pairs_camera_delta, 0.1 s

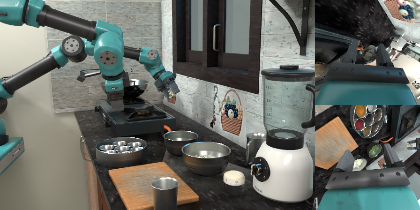R -135 -22 1075, 3 72 69, -17 -68 72, 78. L 74 -54 1572, 53 83 -19, 49 -48 -73, 48. Camera 465, -2 -98 -20

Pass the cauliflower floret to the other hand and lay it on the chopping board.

R: position x=+19 y=-1 z=+13 rotation rx=+7.5 ry=-0.9 rz=-1.2 | L: position x=-14 y=-1 z=-47 rotation rx=-11.8 ry=-1.2 rz=+4.3 grip=-1
